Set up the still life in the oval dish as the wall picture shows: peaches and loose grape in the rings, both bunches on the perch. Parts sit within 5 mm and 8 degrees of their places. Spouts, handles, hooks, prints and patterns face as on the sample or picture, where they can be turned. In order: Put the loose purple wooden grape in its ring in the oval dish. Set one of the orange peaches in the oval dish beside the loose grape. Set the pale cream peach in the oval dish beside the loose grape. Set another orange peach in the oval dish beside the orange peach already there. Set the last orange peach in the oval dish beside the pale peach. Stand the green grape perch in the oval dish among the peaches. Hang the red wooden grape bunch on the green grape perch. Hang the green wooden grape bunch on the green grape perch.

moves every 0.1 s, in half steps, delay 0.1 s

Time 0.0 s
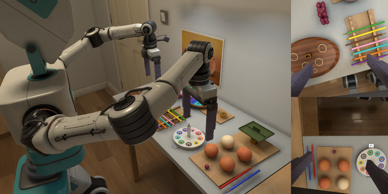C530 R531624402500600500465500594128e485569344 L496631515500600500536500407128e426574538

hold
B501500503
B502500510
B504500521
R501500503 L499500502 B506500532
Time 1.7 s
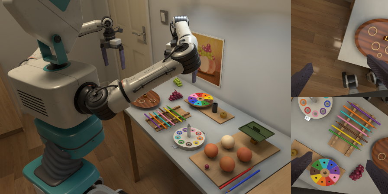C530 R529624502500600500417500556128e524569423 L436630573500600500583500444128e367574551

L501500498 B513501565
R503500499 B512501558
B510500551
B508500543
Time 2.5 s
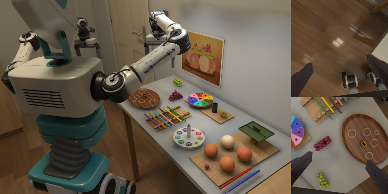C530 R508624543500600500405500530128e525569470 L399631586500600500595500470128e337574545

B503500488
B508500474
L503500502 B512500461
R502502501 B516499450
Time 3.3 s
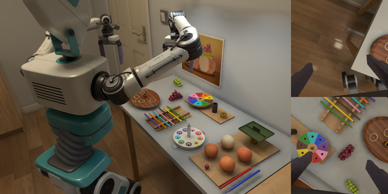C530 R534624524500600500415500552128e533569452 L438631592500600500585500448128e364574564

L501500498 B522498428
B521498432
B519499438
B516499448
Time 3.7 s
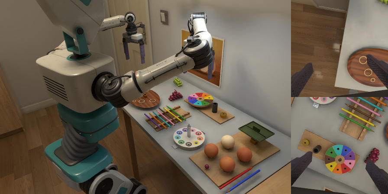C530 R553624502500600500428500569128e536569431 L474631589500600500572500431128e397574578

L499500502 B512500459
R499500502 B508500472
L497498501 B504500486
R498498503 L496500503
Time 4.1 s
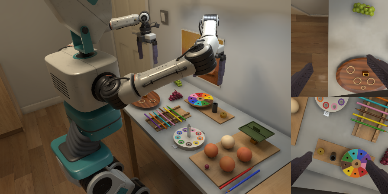C530 R561624489500600500436500577128e536569419 L492631584500600500564500423128e417574583

hold
hold
hold
R499502497 L499500502500498500500
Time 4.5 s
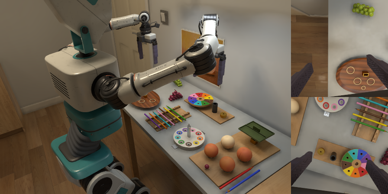C530 R560624489500600500436500577128e536569419 L491631585500600500564500423128e417574583

R496504482500506500500 L494500510500490500500
R493510464500514500460 L490500522500480500500
R488514448500532500460 L483500534500466500500
R487516438500550500460 L476500546500456500500
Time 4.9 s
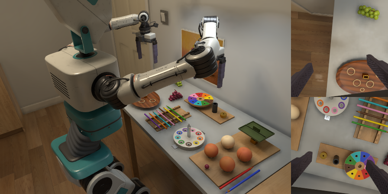C530 R559626484500600500443500582126e536570415 L490631588500600500572500431128e416574584

R487516438500558500460 L473500556500448500500
R486516439499560502460 L472500558500444500500
R487516438499562502460 L471500560500444500500
R487518438499564502460e483514440 L471500560500444500500
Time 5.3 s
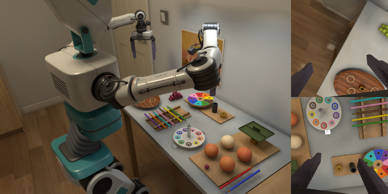C530 R556629470500600500483500599076e534573401 L484631600500600500593500464128e412575586

R486518439500564500471 L471500560502444501500
R487516440500562500500 L472500558502446501500
R488516439499562502500 L473500556500448500500
R487516438499562502500 L475500553500452500500
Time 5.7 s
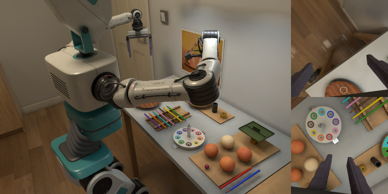C530 R553633457501600501531499595036e530578388 L478631613500600500600500506128e409575587

R486516439499562502500 L480500539500462500500
R487516440500564500500 L485500526502474501500
R488516439500564500500 L492500514502486501500
R486518439499562502500
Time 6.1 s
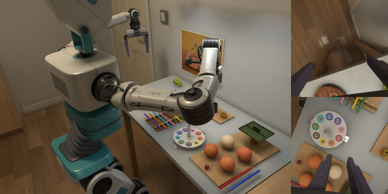C530 R550637443501600501571499570036e524585376 L474631621500600500595500532128e408576587

R487518438499562502500
R486516439499562502500
R487516440497562501500
R487518440497562501500
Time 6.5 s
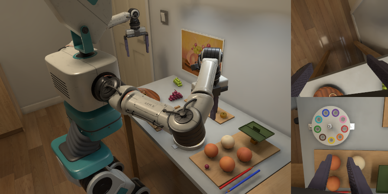C530 R547640430500600501595500530036e516594366 L474631621500600500595500532128e408576587

R487520440500562500500e458548469
R486522439500562500500e455552470
R486524442500562500500e455536475
R488526443499562502500e449518472
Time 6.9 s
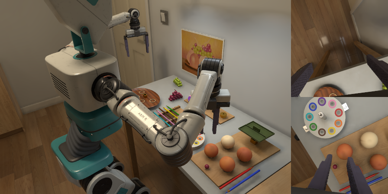C530 R544645417500600501598500483036e507604359 L474631621500600500595500532128e408576587

R488530443499560502500e442504468
R489536446498556499500e440494469
R491538458498538499500e448488473
R494534474498518499500e464486482
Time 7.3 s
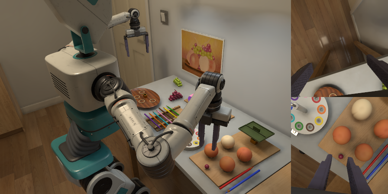C530 R542652405500600500582500443036e494606353 L474631621500600500595500532128e408576587

R498522487
R499506497500500500500
R500500500
R500500500
R500502500
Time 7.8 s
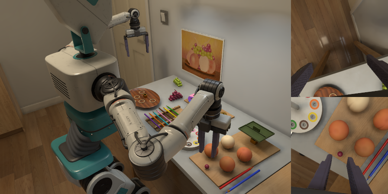C530 R541656402500600500579500439036e489604350 L474631621500600500595500532128e408576587

R500514496
R499530493
R499546493
R499558497
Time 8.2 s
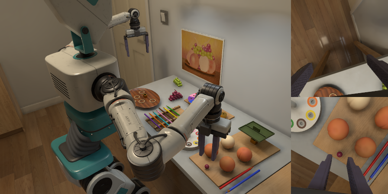C530 R541661401500600500579500439036e488604350 L474631621500600500595500532128e408576587

R500554500
R500542500e496506500
R500530500
R500522500
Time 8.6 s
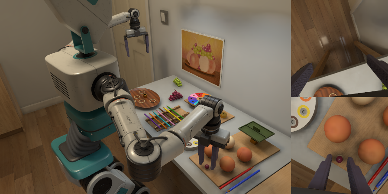C530 R541671401500600500579500439036e487604349 L474630621500600500595500532128e408576587

hold
R500502500
R500500500
hold
R500500500500500500472
hold
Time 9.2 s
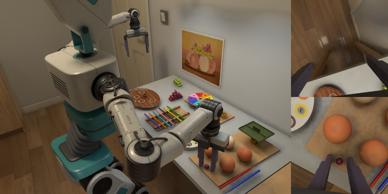C530 R541673401500600500579500439036e487604349 L474631621500600500595500532128e408576587

hold
hold
hold
hold
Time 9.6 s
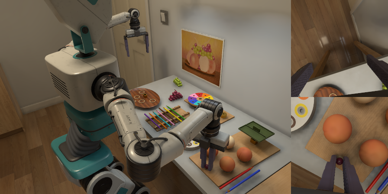C530 R541673401500600500579500439016e487604349 L474631621500600500595500532128e408576587

R500498500
R500484500
R500464500
R500438504500502500500
R498420512e516500504
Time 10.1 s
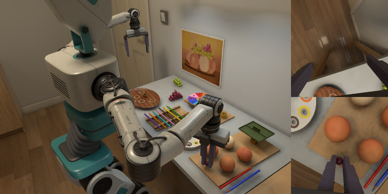C530 R541668401500600500579500439016e487604349 L474631621500600500595500532128e408576587

R494416536499502502500e538500514 Le499496497
R492424560499504502500
R489442581499506502500
R485464597500508500500
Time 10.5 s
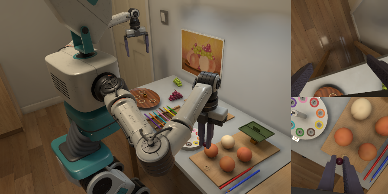C530 R540650411500600500578500437016e494603352 L474630621500600500595500532128e408575587

R485480604502508501500
R483492605502508501500
R478498605502508501500
R472500603502508501500
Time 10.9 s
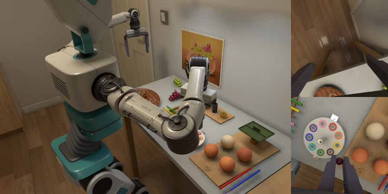C530 R536647433500600499574499432016e512596362 L474631621500600500595500532128e408575587

R465500600502508501500
R459500598503508499500e557466578
R454500595503508499500
R450498594502508501500
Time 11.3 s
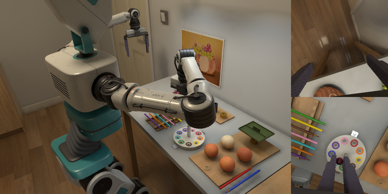C530 R528647455500600500569499428016e527590379 L474630621500600500595500532128e408575587

R447500592502508501500
R445500591502508501500
R440500588502508501500
R436500586500508500500e518474611
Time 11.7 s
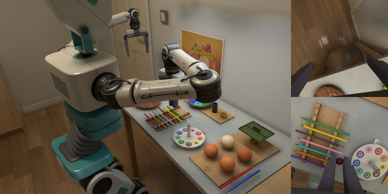C530 R516647475500600500565500424016e536584401 L474631621500600500595500532128e408575587

R434500585502508501500e509474608
R434500585502508501500
R434500582502508501500
R432500581503508499500
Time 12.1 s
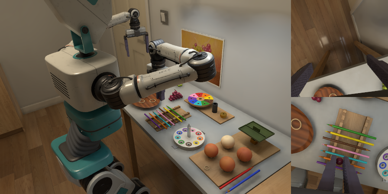C530 R502647494500600499560500420016e539579426 L474631621500600500595500532128e408575587

R430500580503508499500
R430500580502508501500
R430502580502508501500
R430504580502506501500
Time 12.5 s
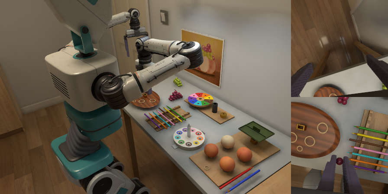C530 R487647512500600500555500416016e533576450 L474631621500600500595500532128e408575587

R430510580502506501500
R433518579502508501500e442502584
R439534572
R448546560503504499500
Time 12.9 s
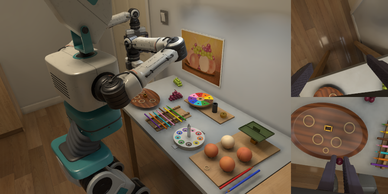C530 R472650529500600499550500414016e522576470 L474631621500600500595500532128e408575587

R467550539
R488544518
R499526506
R502508501
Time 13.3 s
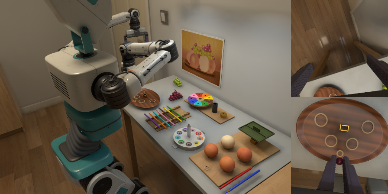C530 R465660536500600500549500413016e514581480 L474631621500600500595500532128e408575587

hold
hold
R502516497
R502534497
R501546498
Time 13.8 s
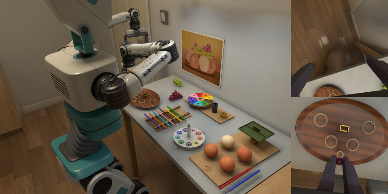C530 R466661536500600501549500413016e514583480 L474631621500600500595500532128e408575587

R500546500
R500538500
R500526500500502500500
R500514500
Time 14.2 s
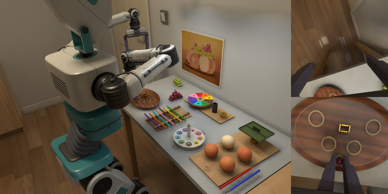C530 R466671536500600500549500413016e514587481 L474631621500600500595500532128e408575587

hold
hold
R500500500500500500512
hold
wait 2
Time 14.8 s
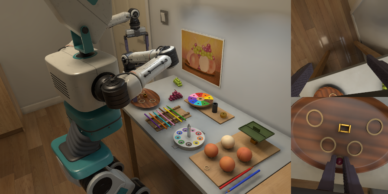C530 R466672536500600500549500413016e514588481 L474631621500600500595500532128e408575587

hold
hold
R500496500
R500480500
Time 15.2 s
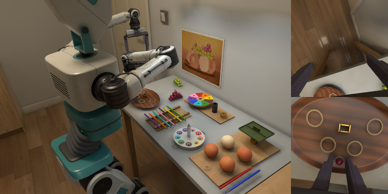C530 R466672536500600500549500413028e514588481 L474631621500600500595500532128e408575587

R501458498
R509432489500502500500
R519418478499508502540
R537422459500514500540
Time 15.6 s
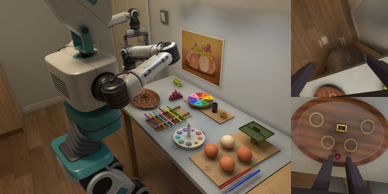C530 R467661534500600501547500412028e515584479 L474631621500600500595500532128e408575587

R550438439498520499540
R560456426497522501540
R565474420497524501521
R569488417498524499500
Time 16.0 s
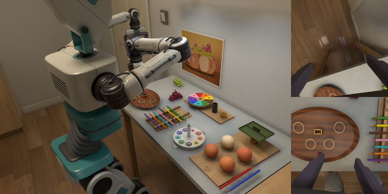C530 R478649521500600500534500406075e525576465 L474631621500600500595500532128e408575587

R569496417498524499500
R569498417497524501500
R570500415497524501500
R568502414498524499500
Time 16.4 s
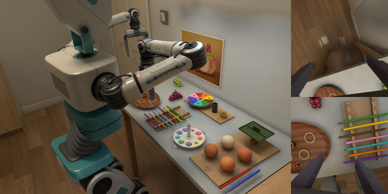C530 R493647503500600500516500401075e535575443 L474631621500600500595500532128e408575587

R568502414498524499500e513506386
R567500416498524499500
R566500415498522499500
R566500415498522499500
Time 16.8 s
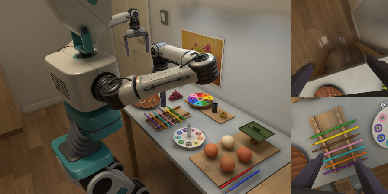C530 R508648484500600501498501400075e538577418 L474631621500600500595500532128e408575587

R565500412498524499500
R565500412498524499500
R563500412498524499500
R561500411497524501500
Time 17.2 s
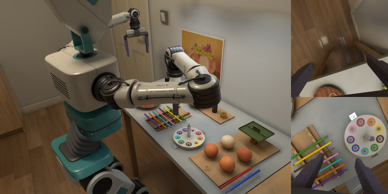C530 R522648465500600501480501402075e533584393 L474631621500600500595500532128e408575587

R560500410498524499500
R558500409498524499500
R553500408498522499500
R552502407498522499500
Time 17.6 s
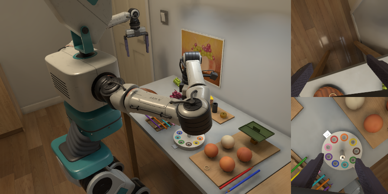C530 R535648445499600500462500407075e523591373 L474631621500600500595500532128e408575587

R551504405498524499500
R549512408498520499500
R544520417498514499500e454526467
R533526441498508499500e469522478
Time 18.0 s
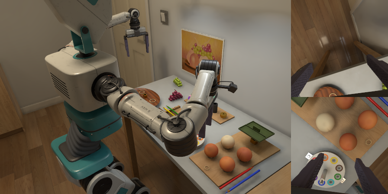C530 R546650424499600500449500414075e510597361 L474631621500600500595500532128e408575587

R519528465498504499500
R509520484
hold
hold
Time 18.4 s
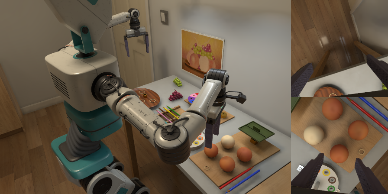C530 R549654417499600500446500416075e506601358 L474631621500600500595500532128e408575587

hold
hold
R500512500
R500528500
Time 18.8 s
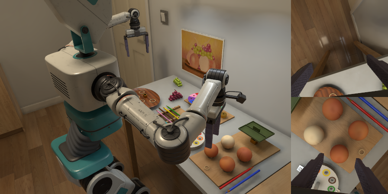C530 R549654418500600500446500416075e506600358 L474631621500600500595500532128e408575587

R500544500
R500554500
R500550500
R500538500
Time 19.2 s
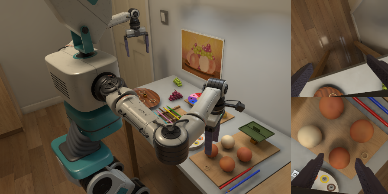C530 R549665417499600499446499416075e505600358 L474631621500600500595500532128e408575587

R500528500
R500520500
R500512500
hold
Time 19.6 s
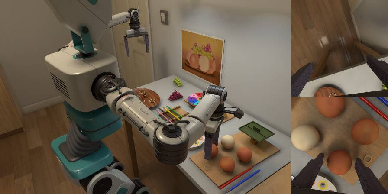C530 R549670417500600499446499416075e505600358 L474631621500600500595500532128e408575587

hold
hold
R500500500501500498469
hold
hold
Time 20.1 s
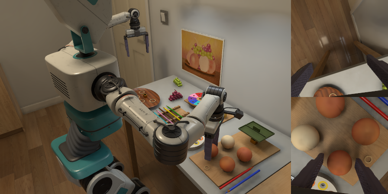C530 R549670418500600500446500416075e504600357 L474631621500600500595500532128e408575587

hold
hold
hold
hold
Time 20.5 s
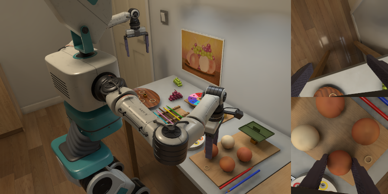C530 R549670418500600500446500416055e504600357 L474631621500600500595500532128e408575587

hold
R500490500
R500474500
R499450502
R497424505499498502500
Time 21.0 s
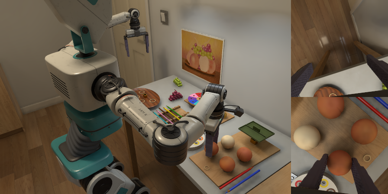C530 R549667417501600500446500416055e504600357 L474631621500600500595500532128e408575587

R488414521499492502500
R476416544500484500500
R463432566500476500500
R454454582499474502500
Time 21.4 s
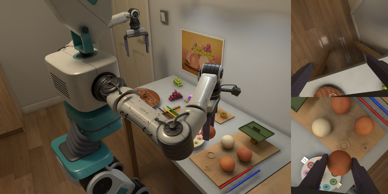C530 R546649424501600500453501412055e508598360 L474631621500600500595500532128e408575587

R449474591501472503500
R447488594502472501500
R446498593502472501500e552464563
R446500593502472501500e551458569
